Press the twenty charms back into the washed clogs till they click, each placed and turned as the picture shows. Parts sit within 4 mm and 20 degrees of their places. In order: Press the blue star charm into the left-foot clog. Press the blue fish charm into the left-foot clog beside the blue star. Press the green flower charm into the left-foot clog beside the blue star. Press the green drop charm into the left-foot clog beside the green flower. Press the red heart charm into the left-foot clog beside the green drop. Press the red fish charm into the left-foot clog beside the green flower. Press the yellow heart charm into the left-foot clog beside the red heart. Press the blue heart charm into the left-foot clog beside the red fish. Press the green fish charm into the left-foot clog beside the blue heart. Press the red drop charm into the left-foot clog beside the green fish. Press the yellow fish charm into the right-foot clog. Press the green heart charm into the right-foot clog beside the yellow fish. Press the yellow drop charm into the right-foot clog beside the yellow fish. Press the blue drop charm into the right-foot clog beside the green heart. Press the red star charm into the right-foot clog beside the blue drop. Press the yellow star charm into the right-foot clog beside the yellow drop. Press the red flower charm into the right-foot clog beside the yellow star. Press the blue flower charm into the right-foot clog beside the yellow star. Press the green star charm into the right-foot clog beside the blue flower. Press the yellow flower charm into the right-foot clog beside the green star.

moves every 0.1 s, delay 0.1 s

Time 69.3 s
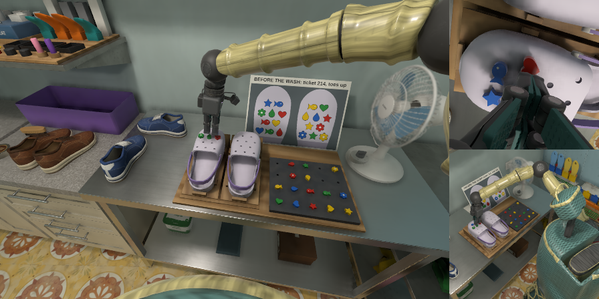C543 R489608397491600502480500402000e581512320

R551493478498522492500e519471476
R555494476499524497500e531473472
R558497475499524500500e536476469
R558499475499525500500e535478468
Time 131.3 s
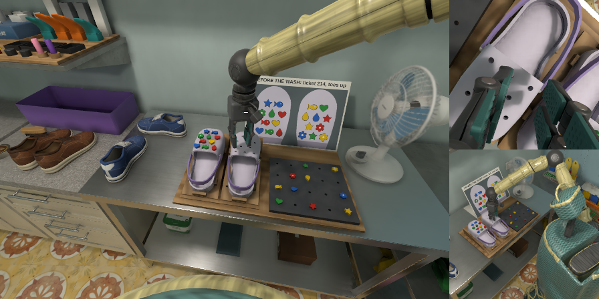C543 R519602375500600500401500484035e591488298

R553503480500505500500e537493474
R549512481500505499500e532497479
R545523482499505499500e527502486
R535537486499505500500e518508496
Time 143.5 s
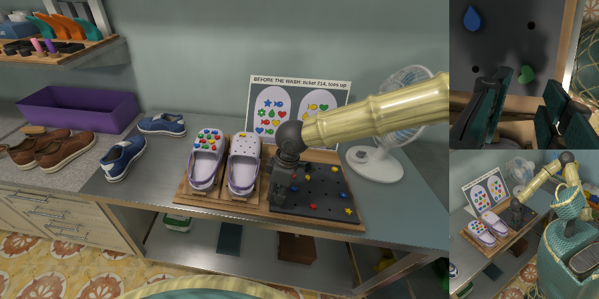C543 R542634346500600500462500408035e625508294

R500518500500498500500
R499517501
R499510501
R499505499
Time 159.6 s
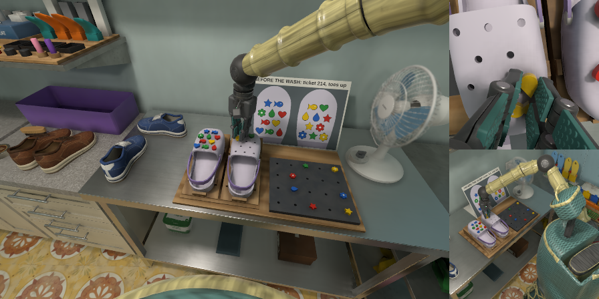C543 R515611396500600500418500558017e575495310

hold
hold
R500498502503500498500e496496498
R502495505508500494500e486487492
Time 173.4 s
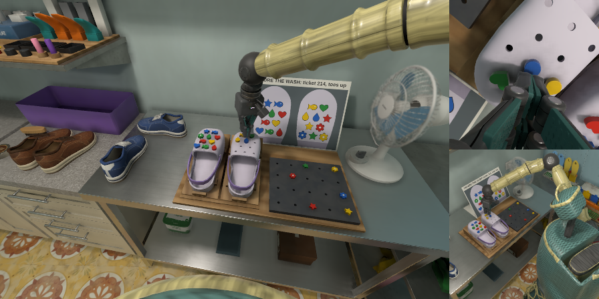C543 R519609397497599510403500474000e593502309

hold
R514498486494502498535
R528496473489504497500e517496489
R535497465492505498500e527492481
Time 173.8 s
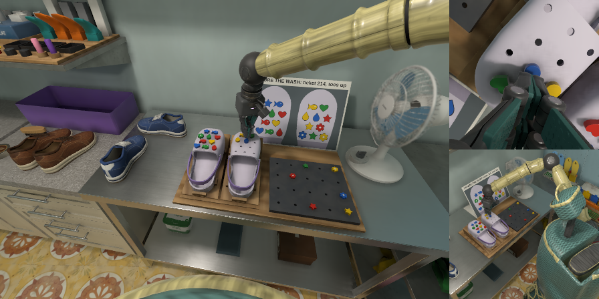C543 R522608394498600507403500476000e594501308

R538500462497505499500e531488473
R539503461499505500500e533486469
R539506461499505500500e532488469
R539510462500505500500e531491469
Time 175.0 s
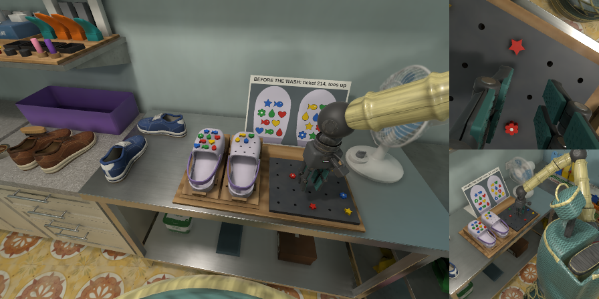C543 R568626348500600500400500499035e629494276

R508520491499502499500
R503511497
R501503499
hold
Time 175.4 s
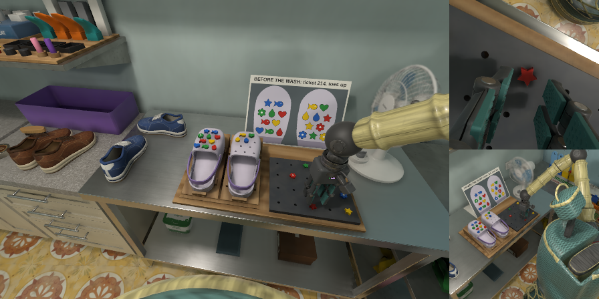C543 R573634343500600500400500502035e631496276

R499500500
hold
hold
hold
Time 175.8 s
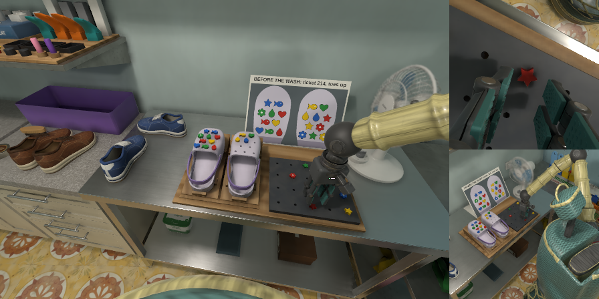C543 R573634343500600500400500502035e631496276

R499500501
hold
hold
hold
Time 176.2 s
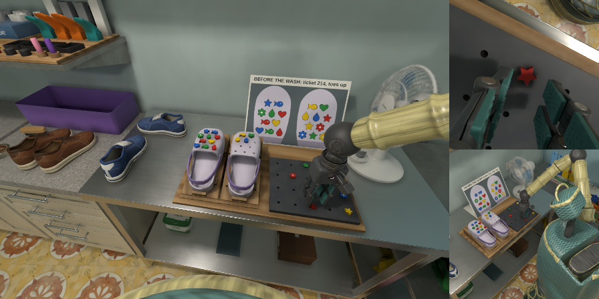C543 R573634344500600500400500502035e631496276

R500509500500501500500
R500517500
R500517501500501500500
R500510501
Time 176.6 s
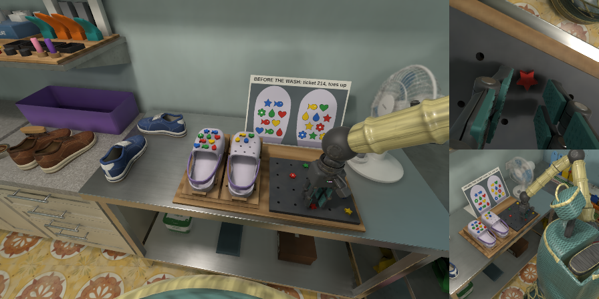C543 R573639344500600499400500503035e630497279

R499504500
R499501499
hold
R500500500
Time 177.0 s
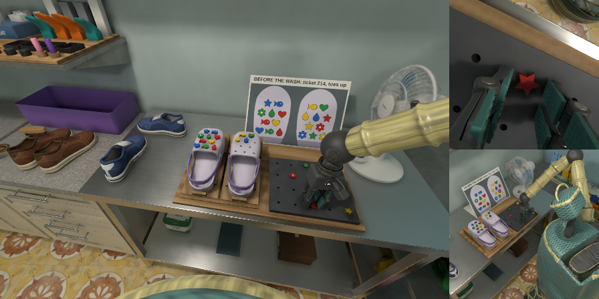C543 R573641344500600500400500504035e629498281

hold
hold
R500500500
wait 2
R500499500500500500483
hold
R500500500
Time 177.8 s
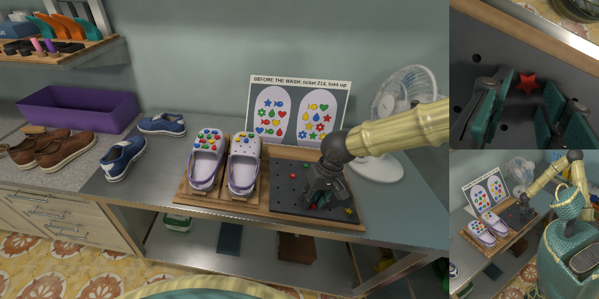C543 R573641344500600500400500504029e629498281

R500500500500500500494
R500493500e504499495
R500481500e506494487
R495473506501502500500e501490488
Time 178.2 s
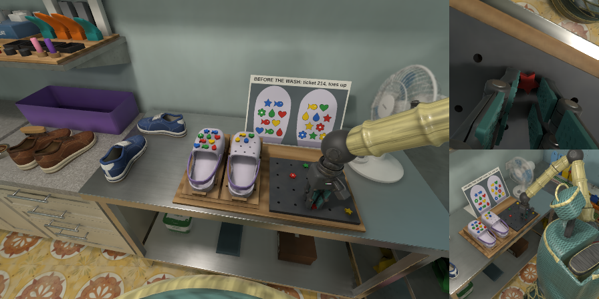C543 R573639344500600500400500503022e630497278

R486470516500505500500
R477471527500508500500
R471471534500509500500e476491515
R470471537500510500500e475494517
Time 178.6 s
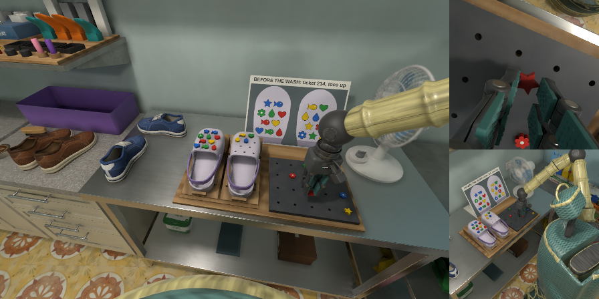C543 R568628350500600500401500510022e626493279

R470472537500510500500e473495519
R469475539500510500500e471496520
R467477540501510500500e469497522
R465479541501510500500e468500523
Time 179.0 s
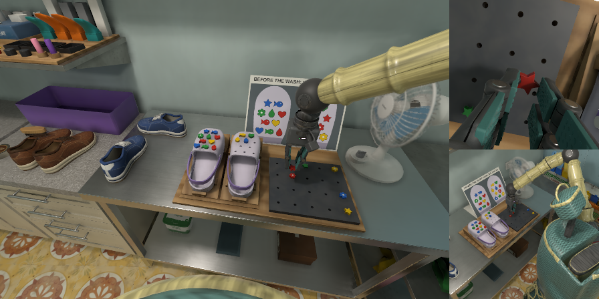C543 R555615367500600500403501525022e613491287

R466481541501510500500e467502524
R468485539500509501500
R470489537501509501500
R474494531501507500500
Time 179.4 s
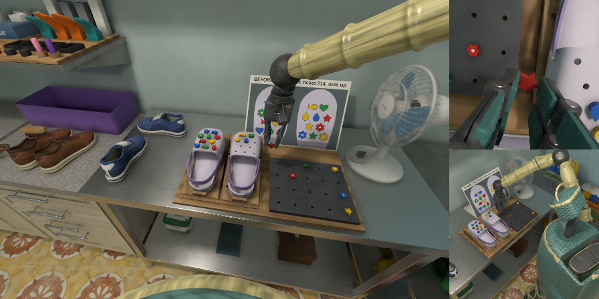C543 R540607384500600499408500539022e599492298

R480497523501505500500
R488499514501504500500e490506510
R496500506e498504504
Re500501501
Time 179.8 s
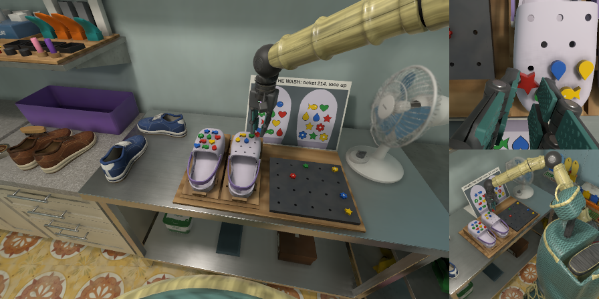C543 R531605395500600500412500548022e590495305

hold
hold
R498505497
R497509494
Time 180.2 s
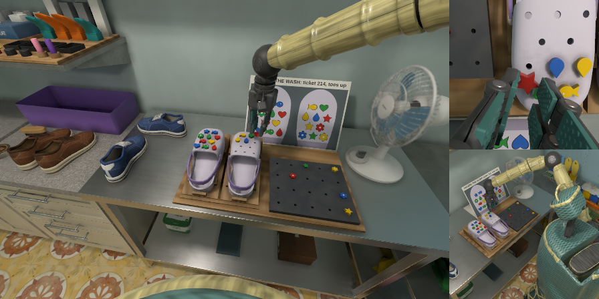C543 R531605395500600500412500548022e590495305

R498511495
R500511498
R500510500
R500507500
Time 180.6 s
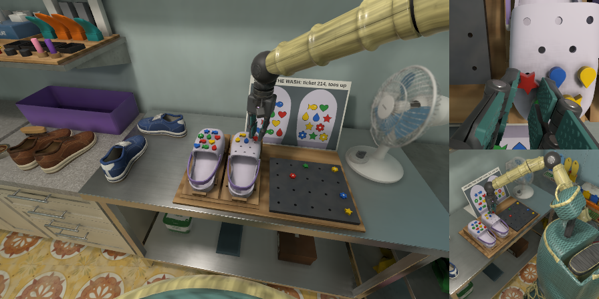C543 R530610394500600500412500548022e589495306

R500503500
hold
hold
R500500500500500500513
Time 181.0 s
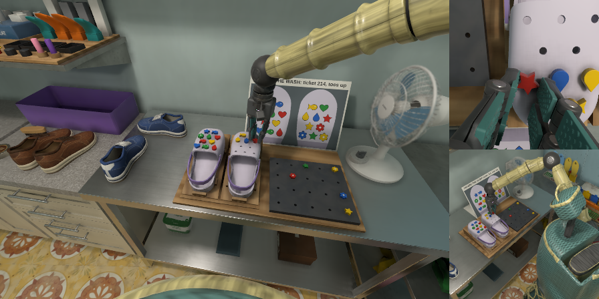C543 R530612394500600500412500548022e589496307

hold
R499500500
hold
R500498501503499498500
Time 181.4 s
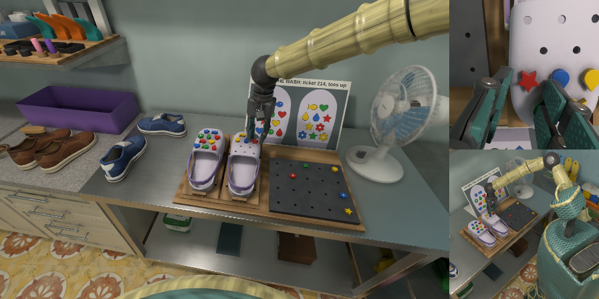C543 R530612394500600500412500548035e589496307

R502495503508499496500
R503494503508500495500
hold
R500500500501500499500
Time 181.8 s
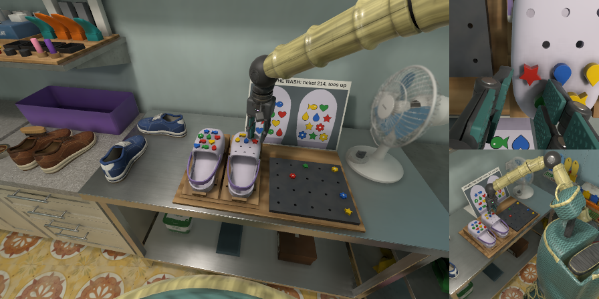C543 R531610395505599509412500547035e585491304

hold
hold
R499499499500500500465
hold
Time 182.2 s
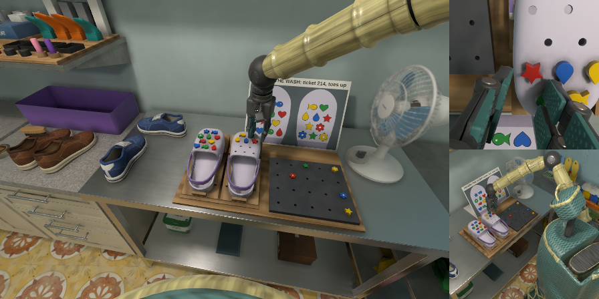C543 R531610395505599509412500547035e584491304

hold
hold
R500499500
hold
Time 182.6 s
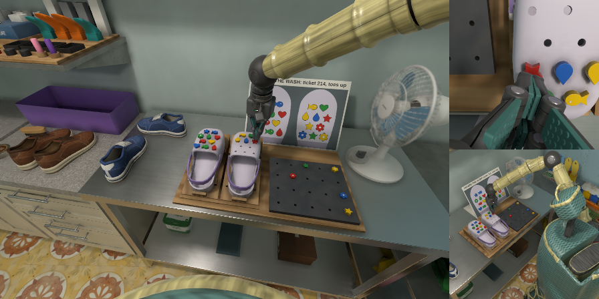C543 R531610395505599509412500547000e584491304

R500503500e503503501
R500509500e502505504
R500513500e500505505
R499515500e498505505
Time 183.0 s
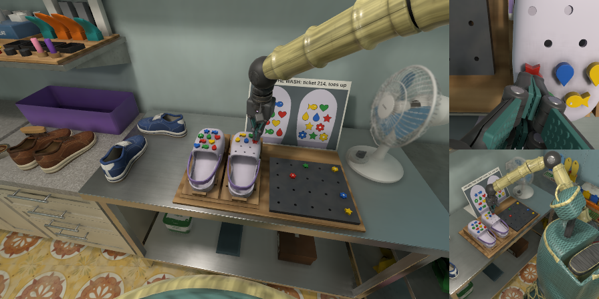C543 R531611395505599509412500547000e585492304

R499510500e498503503
R500496500e500497496
R500489500e500494493
R499489499501500500500e500495495
